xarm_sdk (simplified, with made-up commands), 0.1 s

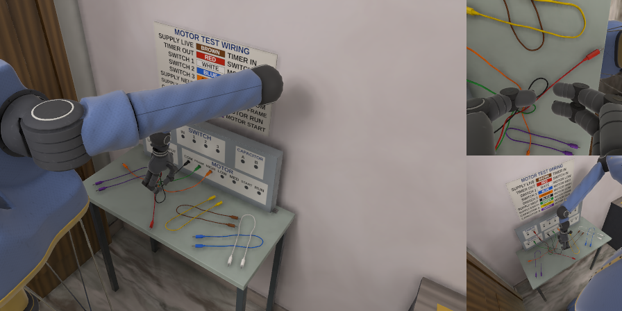R 555 -144 107, 2 8 -100, -96 29 0, 22, tips 0 -23 158, 15 21 160, -15 22 160. Camera -417 -861 1178, 73 30 -61, 40 -91 3
arm.set_servo_cartesian([555.5, -144.4, 107.1, 179.8, 4.7, -107.1])
arm.set_gripper_position(125)
arm.move_thumb(0.0, -23.1, 158.5)
arm.move_index(15.2, 21.4, 159.9)
arm.move_middle(-15.2, 22.2, 159.9)

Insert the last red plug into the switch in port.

arm.set_servo_cartesian([540.3, -145.9, 104.1, 179.6, 5.1, -88.9])
arm.move_thumb(0.0, -23.7, 158.7)
arm.move_index(15.2, 21.8, 159.7)
arm.move_middle(-15.2, 22.3, 160.1)
